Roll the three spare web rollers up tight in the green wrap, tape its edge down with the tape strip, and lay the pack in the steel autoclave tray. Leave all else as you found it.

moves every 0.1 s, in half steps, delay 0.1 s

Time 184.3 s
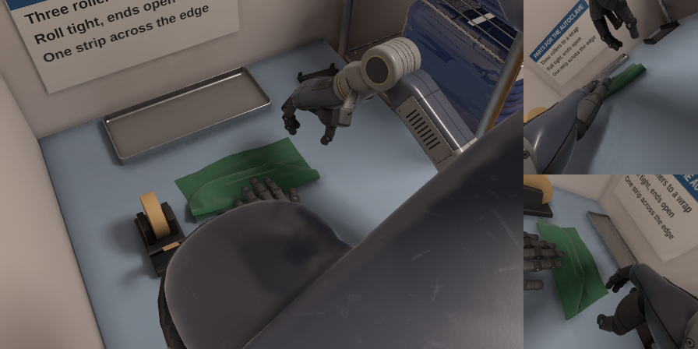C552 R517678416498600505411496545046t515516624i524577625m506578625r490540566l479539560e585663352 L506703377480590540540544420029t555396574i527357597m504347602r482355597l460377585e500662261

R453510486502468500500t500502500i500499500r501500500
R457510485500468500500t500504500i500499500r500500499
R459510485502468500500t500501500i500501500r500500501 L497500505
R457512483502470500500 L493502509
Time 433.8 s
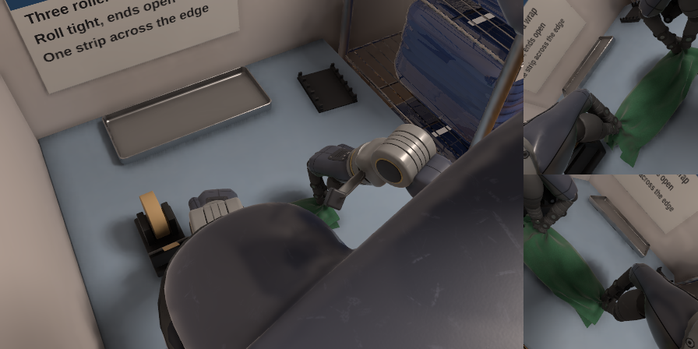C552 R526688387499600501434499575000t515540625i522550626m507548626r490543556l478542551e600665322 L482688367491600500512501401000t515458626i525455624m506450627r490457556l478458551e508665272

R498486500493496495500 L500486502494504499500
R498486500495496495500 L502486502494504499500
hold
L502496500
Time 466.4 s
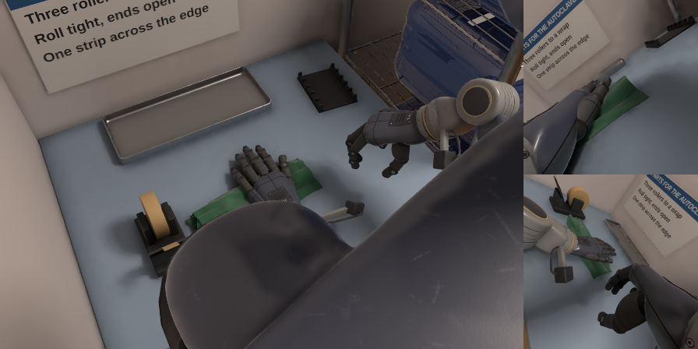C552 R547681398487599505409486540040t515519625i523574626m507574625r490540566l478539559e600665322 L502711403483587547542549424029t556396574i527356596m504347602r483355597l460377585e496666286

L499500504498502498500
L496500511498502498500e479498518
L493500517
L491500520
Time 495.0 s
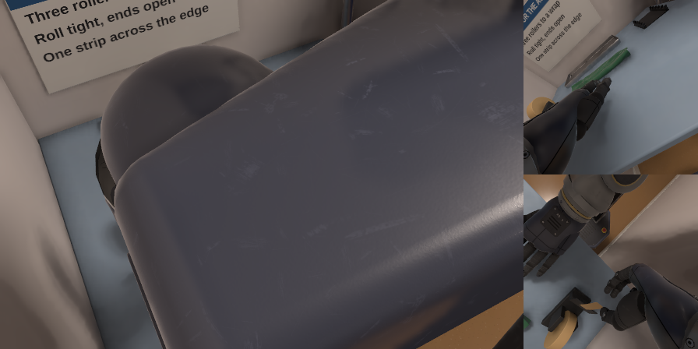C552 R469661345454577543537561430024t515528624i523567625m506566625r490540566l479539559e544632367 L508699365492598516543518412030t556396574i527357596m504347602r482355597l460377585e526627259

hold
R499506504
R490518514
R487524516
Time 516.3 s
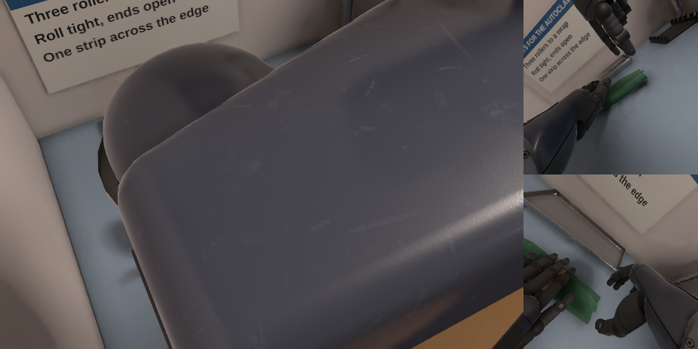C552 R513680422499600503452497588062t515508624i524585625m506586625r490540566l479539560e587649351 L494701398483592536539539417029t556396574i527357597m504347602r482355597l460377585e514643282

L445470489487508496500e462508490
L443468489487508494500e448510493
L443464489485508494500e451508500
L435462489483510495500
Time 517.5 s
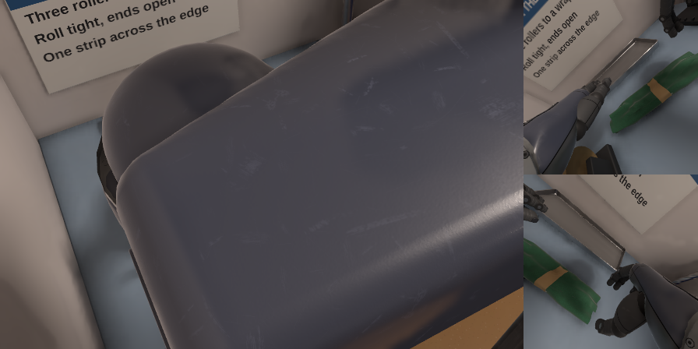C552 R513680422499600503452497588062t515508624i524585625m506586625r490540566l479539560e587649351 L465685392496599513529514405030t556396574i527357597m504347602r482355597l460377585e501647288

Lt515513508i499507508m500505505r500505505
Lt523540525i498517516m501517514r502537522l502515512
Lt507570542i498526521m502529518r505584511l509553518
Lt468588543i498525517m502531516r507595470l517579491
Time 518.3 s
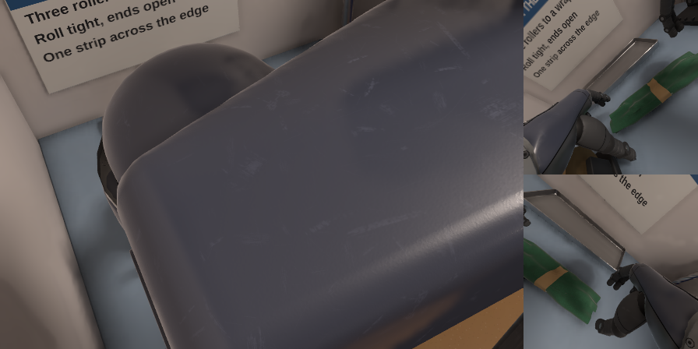C552 R513680422499600503452497588062t515508624i524585625m506586625r490540566l479539560e587649351 L465685392496599513529514405096t522506625i524391623m506391625r490460568l479461565e501647288

R500502498t500494500i500506500m500506500 L500500502t495494500i500507502m500508500r500500499l500500496
R497506496t500491500i500509500m500509500 L495500509496500499500t496488501i500513501m500513500
R495510495 L492500515494500499500t499486501m500512500
R495514495 L492502515494500499500t500492500m500512500
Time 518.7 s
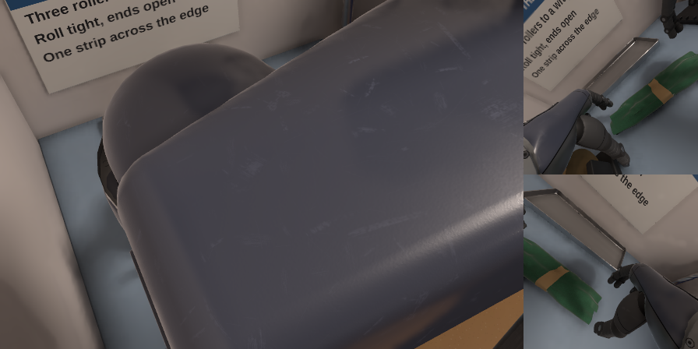C552 R512681421499600503452497588078t515501624i524593625m506593625r490540566l479539560e587649351 L464685394496599511529512405079t515500625i523408626m506404625r490460566l479461560e499648291

R495514495 L492502515493500497500m500505500
R495512495 L492502515493500497500i500503500m500504500
R495512495 L492502514494500499500t500499498
R495514495 L492502515494500499500t500501500i500504500m500504500r500500499l500500499
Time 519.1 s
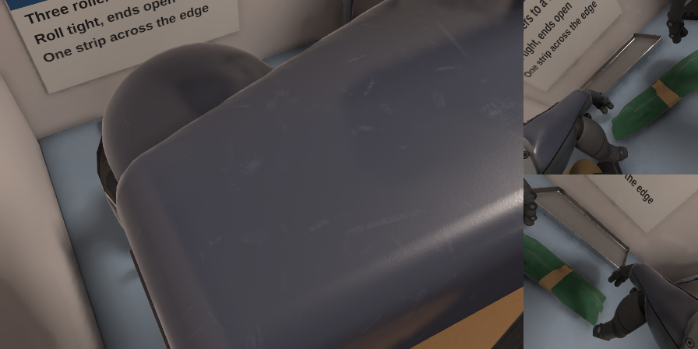C552 R511684421499600502452497588080t515499624i524594625m506594625r490540566l479539560e587649351 L462686397498600507529507404071t515496625i523410626m506410625r490460566l479461560e497649296

R495514495 L494504513496500499500t500499500i500500499m500501500
R497518496 L495512509496500499500t500496500i501500500m500502500
R499522496 L499520504t500500499m500499500
R502526498 L500524502t500500499r500500501
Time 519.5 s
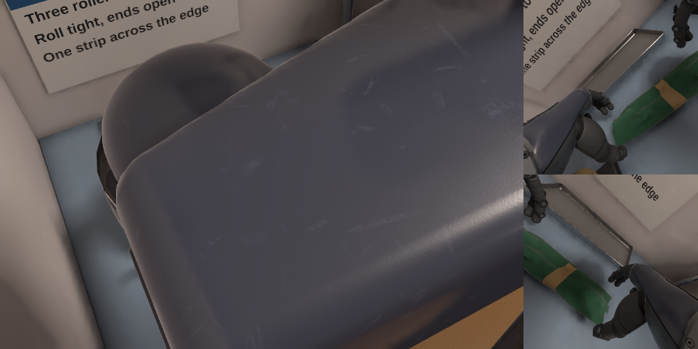C552 R510689420499600502452497588080t515499624i524594625m506594625r490540566l479539560e587649351 L460689400499600503529503404067t515493624i524411626m506413625r490460565l478461559e494649301

R502526498 L502526500t500501500i500501500l500500501
R502524498 L502524498
R502520498 L502520498
R502510500 L500510498
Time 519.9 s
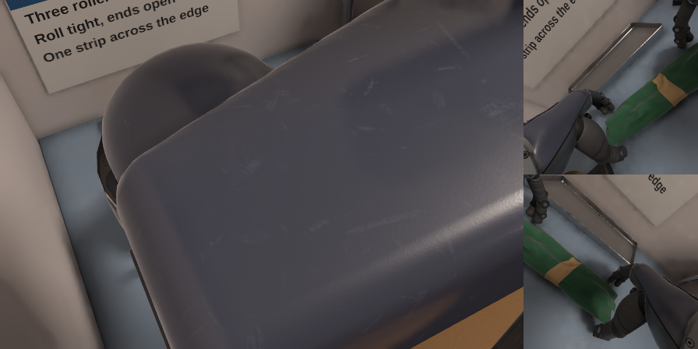C552 R510694420499600502452497588080t515499624i524594625m506594625r490540566l479539560e588649350 L461694400499600503529503404068t515495624i524412626m506412625r490460566l478461560e494649300

hold
hold
Rt500505500i500495500m500495500 Lt500495500i500504500m500505500
hold
Rt500505500i500495500m500495500 Lt500495500i500504500m500505500
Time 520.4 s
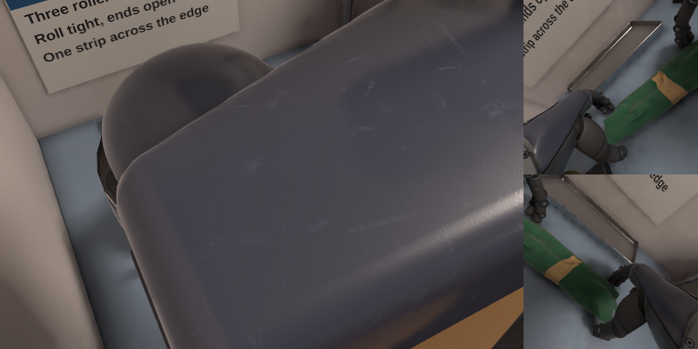C552 R510695420499600502452497588078t515500624i524593625m506593625r490540566l479539560e588649350 L460695400499600503529503404066t515494624i524413626m506413625r490460566l478461560e494649300

Rt500505500i500495500m500495500 Lt500496500i500505500m500505500
Rt500505500i500495500m500495500 Lt500496500m500505500
Rt500505500i500495500m500495500 Lt499496500i500505500m500505500
Rt500504500i500495500m500495500 Lt499496500i500505500m500505500
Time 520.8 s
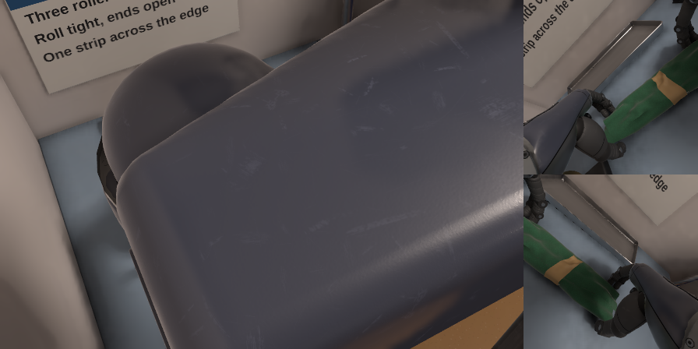C552 R510694420499600502452497588064t515507624i524586625m506586625r490540566l479539560e588649350 L460695400499600503529503404054t516488624i524419626m506420625r490460566l478461560e494649300

Rt500504500i500495500m500495500 Lt500496500i500505500m500505500
Rt500504500i500495500m500495500 Lt500496500i500506500m500505500
Rt500504500i500495500m500495500 Lt500496500i500506500m500505500
Rt500504500i500495500m500495500 Lt500496500i500506500m500505500
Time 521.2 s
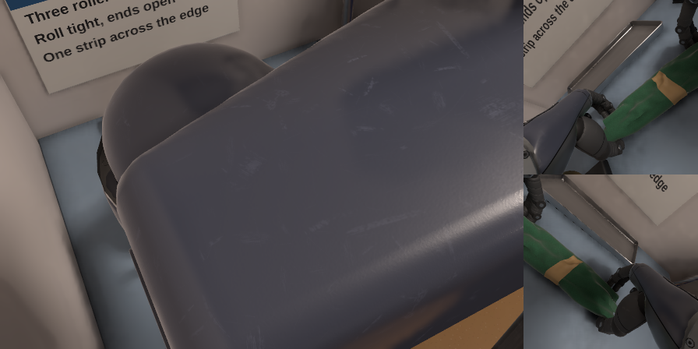C552 R510694420499600503452497588054t515512624i524580625m506580625r490540566l479539560e588649350 L460695400499600503529503404043t515484624i524425626m506426625r490460566l478461560e494649300

Rt500504500i500495500m500495500 Lt500496500i500506500m500505500
Rt500504500i500495500m500495500 Lt500495500i500506500m500505500
Rt500504500i500495500m500495500 Lt500495500i500506500m500505500
Rt500504500i500495500m500495500 Lt500495500i500506500m500505500
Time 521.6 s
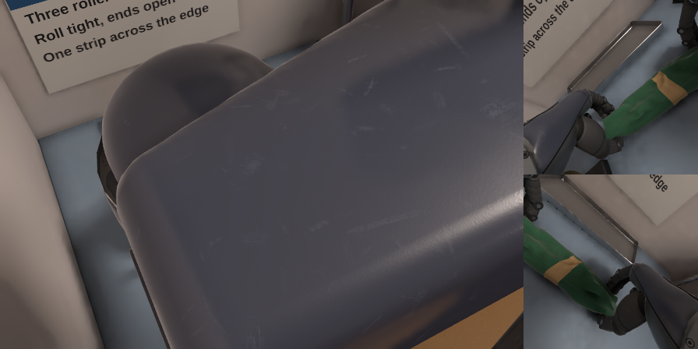C552 R510694420499600502452497588041t515517624i524573625m506573625r490540566l479539560e588649350 L460695400499600503529503404030t515479625i524434626m506433625r490460566l478461560e494649300

Rt500504500i500495500m500495500 Lt500495500i500506500m500505500
Rt500505500i500495500m500495500 Lt500495500i499507500m500505500
Rt500505500i500495500m500495500 Lt500494500i499507500m500505500
Rt500505500i500495500m500495500 Lt500494500i500507500m500505500
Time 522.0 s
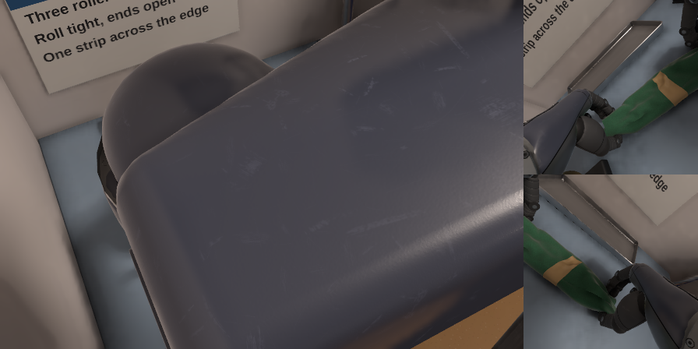C552 R510694420499600502452497588032t515521624i524568625m506568625r490540566l479539560e588649350 L460695400499600503529503404020t515474625i524440626m506438626r490460566l478461560e494649300

Rt500505500i500495500m500495500 Lt500494500i500507500m500505500
Rt500505500i500495500m500495500 Lt500494500i500507499m500505500
Rt500505500i500494500m500495500 Lt500494500i500508498m500506500
Rt500505500i500494500m500495500 Lt500493499m500506499
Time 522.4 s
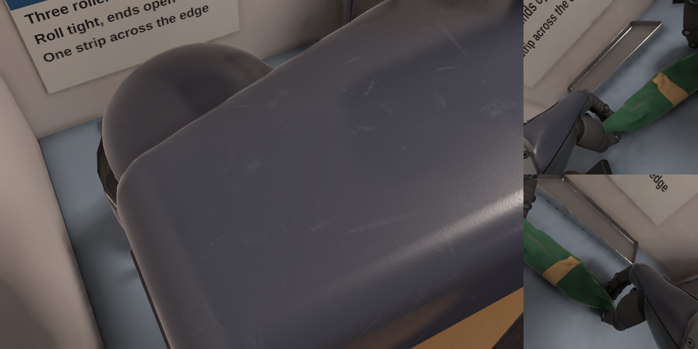C552 R510694420499600502452497588020t515527625i524562626m506561625r490540566l479539560e588649350 L460695400499600503529503404007t515468625i524447626m506445626r490460566l478461560e494649300

R500500498t500505500i500494500m500495500 Lt500492499m500506499
Rt500505500i500494500m500495500 Lt500492499m500505500
Rt500505500i500494500m500495500 Lt500495499i498504499m500501500
Rt500506500i500493499m500495500 Lt501487496i497507497m500504497r500500498l501499498
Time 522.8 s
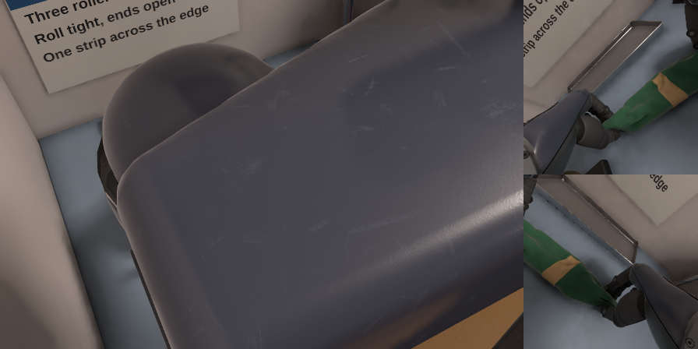C552 R510694420499600503452497588006t515533625i524554626m506555626r490540566l479539560e588649350 L460694400499600503529503404000t515465626i525450626m506451626r490460566l478461560e494649300

Rt500506500i499493499m500495500 Lt501481493i496510496m499507495r500500497
Rt499507499m500494499 Lt502478492i495511495m499509495l501499497
Rt500508499 Lr500500497
Rt500507498i499499499m500498498 Lr500500497l500500498
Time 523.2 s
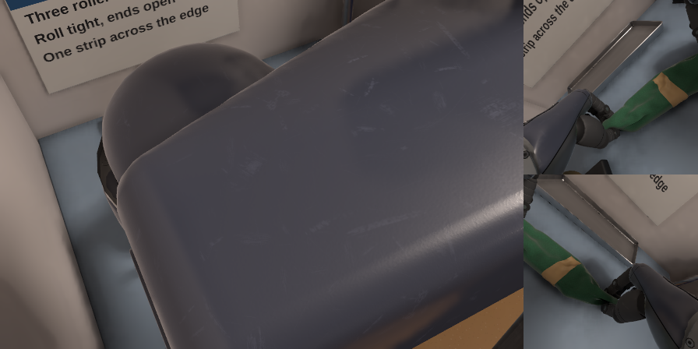C552 R510694420499600502452497588000t515536625i524549625m506550626r490540566l479539560e588649350 L460695400499600503529503404000t515463625i525450626m506451625r490460564l479460558e494649300

Rt501513496i498495499m500495497r500500499l500500498 Li497512495r500500497l500500498
Rt501520493i497491497m499491495r500500497 Lr500500497l500500498
Rt501521492i497489496m499489494l501500497 Lr500500497l500499498
Rr500500497 Ll500499498
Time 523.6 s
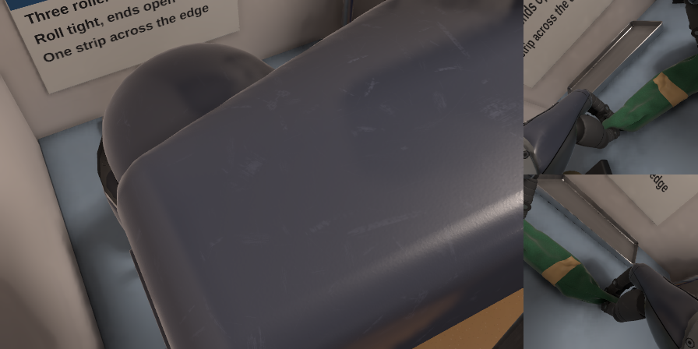C552 R510694420499600503452497588000t516537625i524550626m507551626r490540564l478539558e588649350 L460695400499600503529503404000t515463625i525450626m506451625r491460561l479460555e494649300

Rr500500497l501501497 Lr500499497l500499498
Rt501522492m497490495 Ll500499498
Rr500500497l500500498 Ll500499498
Rl500500498 Lr499499499
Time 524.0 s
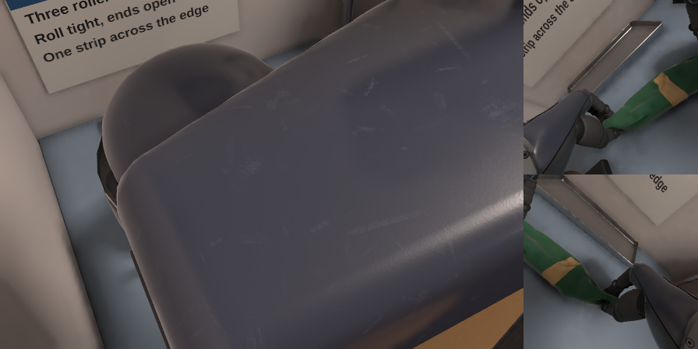C552 R510694420499600503452497588000t516537625i525549625m508550626r490540561l479540555e588649350 L460695400499600503529503404000t515463625i525450626m506451625r491459557l478459552e494649300

Rr500501497l500500498
Rl500501498 Lr499498499
hold
Rr499501499l500501499
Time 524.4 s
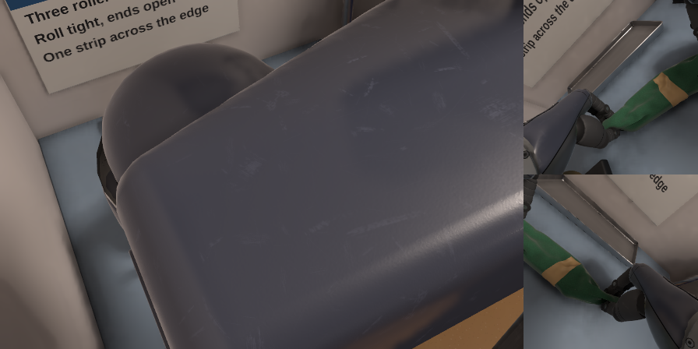C552 R510694420499600503452497588000t516538625i525549625m506549626r490541558l479540552e588649350 L460695400499600503529503404000t515463625i525450626m506452625r490458556l478458551e494649300

Rr499501499l500501499
hold
Rr500501499
hold
Rr500501499
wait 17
R502486500 L502484498
R502468500 L502468498
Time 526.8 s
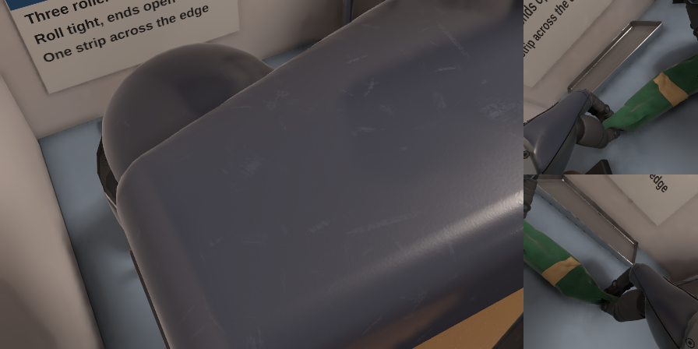C552 R510693420499600502452497588000t516538625i525549625m506548625r490543556l478542551e587649350 L460693399499600503529503404000t515463625i525450626m506452625r490457556l478458551e494649300

R502452500 L500452500
R504440499 L500440500
R504436499m499491495 L500436498
R504440499 L499440496
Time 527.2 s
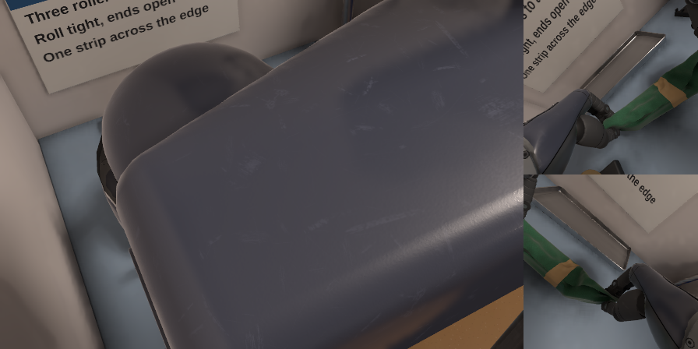C552 R510681420499600503452497588000t516538625i525550626m506548625r490543556l478542551e586649352 L460682400499600503529503404000t515463625i525450626m506452625r490457556l478458551e493649302

R502464500 L497462496
R502488500
R502498498
hold
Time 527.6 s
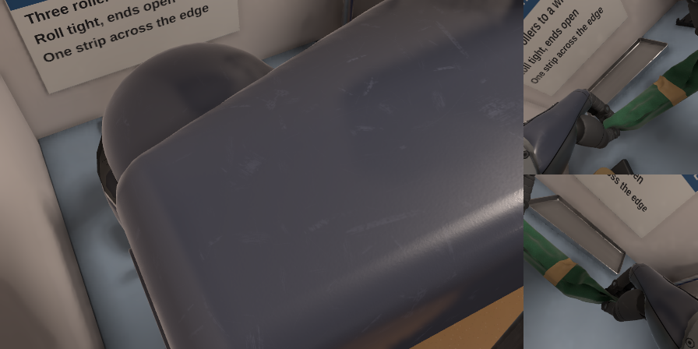C552 R510677420499600502452497588000t516538625i525550626m505547625r490543556l478542551e585649352 L460677399499600503529503404000t515463625i526450626m506452625r490457556l478458551e493649303

L502498498
hold
hold
hold
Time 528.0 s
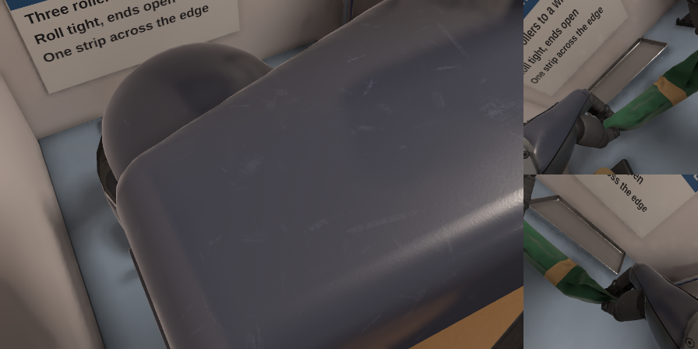C552 R510677420499600502452497588000t516538625i525550626m505547625r490543556l478542551e585649353 L460677399499600503529503404000t515463625i526450626m506452625r490457556l478458551e493649303

hold
hold
hold
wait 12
R482500527500498500500 L484498523
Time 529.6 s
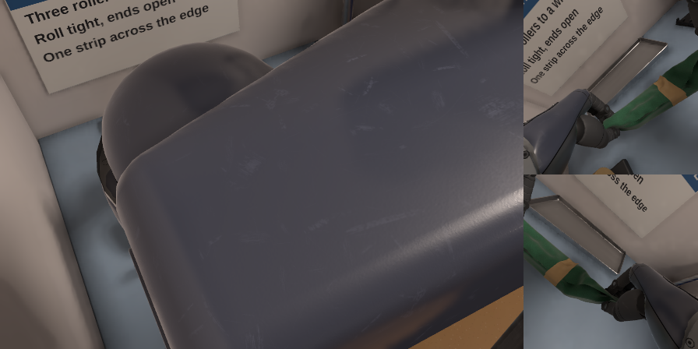C552 R510677420499600502452497588000t516538625i525550626m505547625r490543556l478542551e585649353 L460677399499600503529503404000t515463625i526450626m506452625r490457556l478458551e493649303

R464500553500496500500 L468500548500498500500
R456498564500496500500 L459500558500496500500
R456500564500496500500 L459500558500496500500
R458498562500496502500 L461498555502496500500
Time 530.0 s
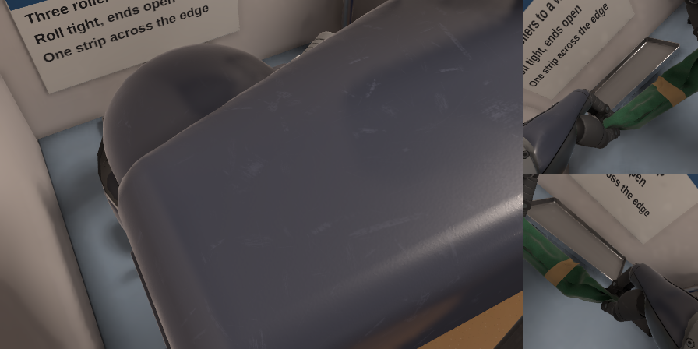C552 R502677431499600502450498586000t516538625i525550626m505547625r490543556l478542551e576646363 L453678410499600502531502405000t515463625i526450626m506452625r490457556l478458551e487647315

R462496561 L464496551502496500500
R460496562502496502500 L464496551500496502500
R460498562 L463498555500496502500
R458498562500496500500 L463498555502496500500
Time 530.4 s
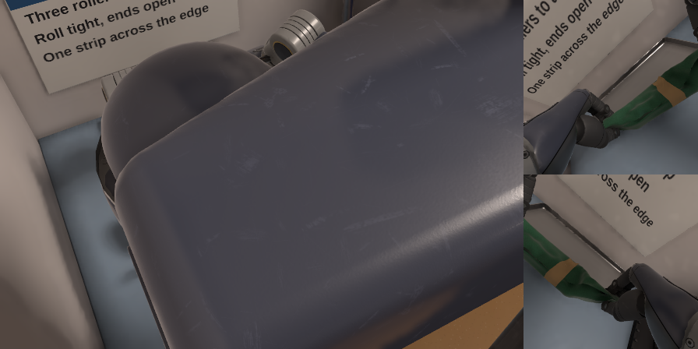C552 R493678445499600502447497585000t516538625i525550626m505547625r490543556l478542551e566641374 L444678422499600502533502406000t515463625i526450626m506452625r490457556l478458551e480643327

R458498562500496500500 L462500553502496500500
R461502557500496502500 L466502550500496502500
R468508548 L471508542500496502500
R483522529502498502500 L484524525
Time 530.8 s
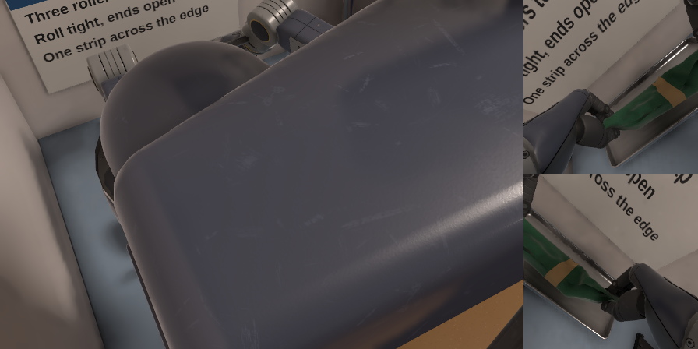C552 R484679458499600501445498583000t516538625i525550626m505547625r490543556l478542551e557632385 L436679434499600502536502407000t515463625i526450626m506452625r490457556l478458551e475637338

R493538509 L495540507
R500548500 L502548498
R502548498 L503550495
R502540498 L502540498
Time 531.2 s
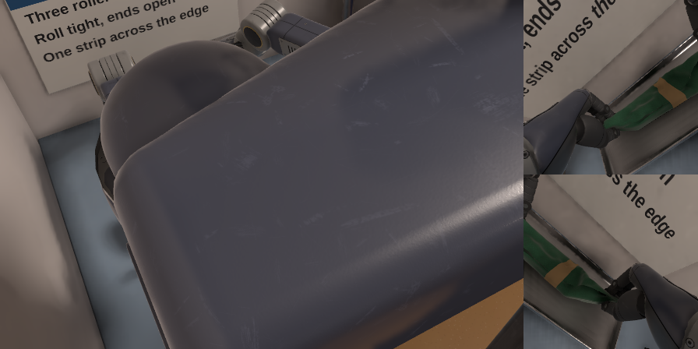C552 R482687461499600502444498583000t516538625i525550626m505547625r490543556l478542551e556631386 L434686436499600502537502407000t515463625i526450626m506452625r490457556l478458551e474636339

R502526498 L502526498
R502512498 L502512498
L504504497
R504500497
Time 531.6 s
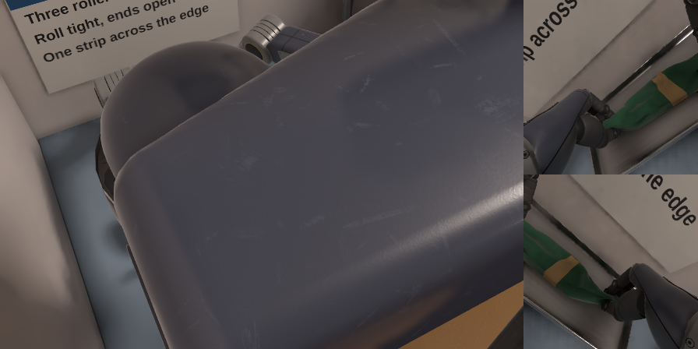C552 R481693461499600502444497583000t516538625i525550626m505547625r490543556l478542551e555630386 L434693436499600502537503407000t515463625i525450626m506452625r490457556l478458551e474636339

hold
hold
hold
hold
Rt501519493i496492497m501494496r500500501 Lt501482493i496510496m500505496
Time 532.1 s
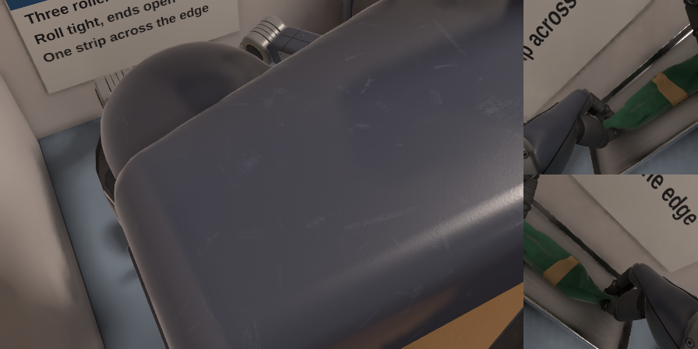C552 R482693461498600502444497583000t516538625i525550626m505547625r490543556l478542551e555630386 L434693436499600502537503407000t515463625i525450626m506452625r490457556l478458551e474636339

Rt500506497i499502500m501505499r500499502l500500502 Lt501494497i498499499m501495499r500500503l501502502
Rt499491499i500514500m501518501r500498506l501497504 Lt500508499i499489500m500485500r500502508l501502506
Rt499485499i500519500m500516500r500497507l501498507 Lt500515500i499482500m500484500r500502506l501502507
Rt499483500i500519499m500518501r500499507 Lt500517500i500481499m500482501r500501503
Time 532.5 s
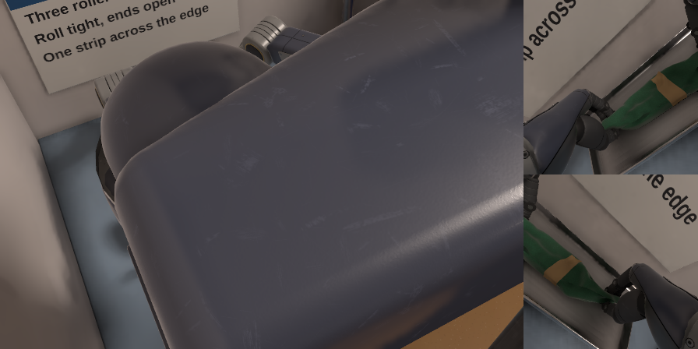C552 R482693461499600502444497583006t516536624i524556626m506558625r490541560l479540554e555630386 L434693436499600502537503407007t515465624i524444625m506442624r490459561l479460555e474636339

Rt500490500i499511499m500509500l500500504 Lt500509501i499489500m500490501r500500502l500501503
Rt500497500r500500502 Lr500500502l500500502
Rr500500501 Lr500500502l500500501
R502488498t500496500i500503500m500504500 L502488498t500503500i500497500m500496500r500500502
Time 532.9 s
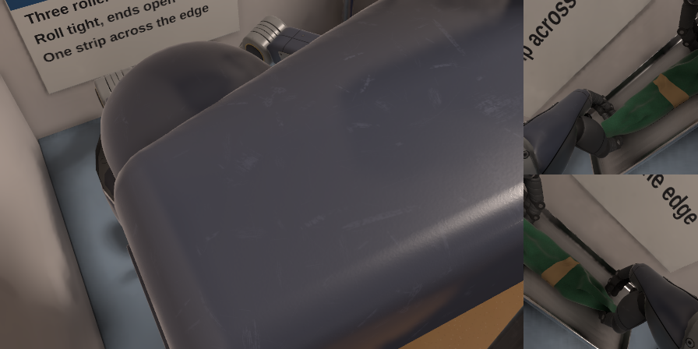C552 R482693461499600502444497583033t515523624i523571625m506570625r490540565l479539559e555630386 L434693436499600502537503407033t515477625i524429625m506429625r490459564l479461560e474636339

R502466498t500496500 L502466498
R504448497i500503500 L501450496i500497500
R507446493 L505446493
R516450477 L514450477502502500500
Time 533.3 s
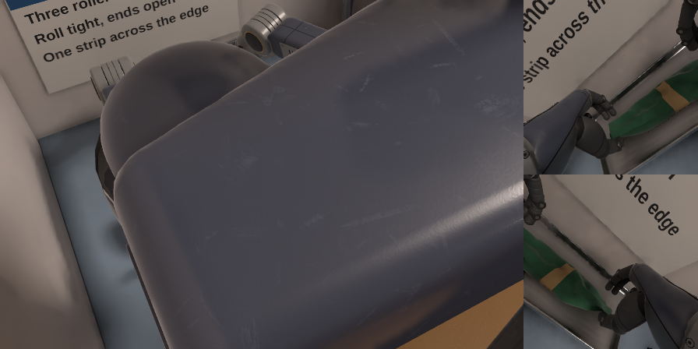C552 R482684460498600503444497583040t515519624i524574625m506574625r490540566l479539559e557632385 L435684436499600503537503407040t515480625i524426625m506426625r490459566l479461560e475637338

R534460452505500503500 L528458453506504501500
R549466431507500505500 L541466430509504503500
R556468422509498505500 L547468421509504505500
R555470420509498505500 L549470421509506503500
